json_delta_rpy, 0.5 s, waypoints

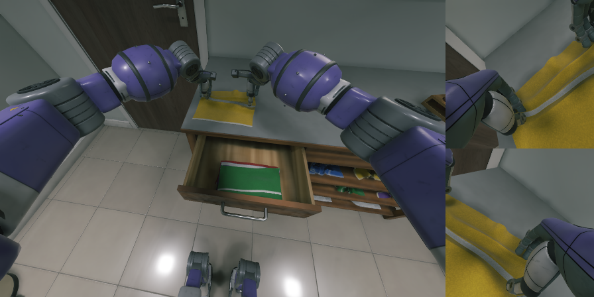R 700 -29 836, 2 0 -100, 100 4 2, 45, tips 15 17 124, 22 77 126, 4 76 126, -13 77 122. L 695 150 827, 1 0 -100, -100 10 -1, 0, tips 15 -46 121, 19 -59 125, 3 -56 124, -13 -53 122. Base. Head 8 56. Camera 177 10 1226, 55 8 -83, 14 -99 0

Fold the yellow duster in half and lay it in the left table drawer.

{"right": {"position": {"x": 0.1, "y": 0.3, "z": 0.2}, "grip": 0.51, "thumb": {"thumb_x": 0.0, "thumb_y": -2.0, "thumb_z": 1.0}, "index": {"index_x": -0.1, "index_y": 1.8, "index_z": -0.2}, "middle": {"middle_x": -0.2, "middle_y": 1.7, "middle_z": -0.2}, "ring": {"ring_x": 0.0, "ring_y": 1.9, "ring_z": -0.1}}, "left": {"position": {"x": -0.6, "y": 0.0, "z": 2.4}, "thumb": {"thumb_x": 3.9, "thumb_y": -21.1, "thumb_z": -11.1}, "index": {"index_x": 0.2, "index_y": 19.2, "index_z": -7.1}, "middle": {"middle_x": 1.1, "middle_y": 7.0, "middle_z": -3.0}, "ring": {"ring_x": 0.0, "ring_y": 0.3, "ring_z": 0.0}}, "base": {"forward": 0.1, "left": 0.0, "turn_left": 0.0}, "head": {"pan": -0.1, "tilt": -0.1}}
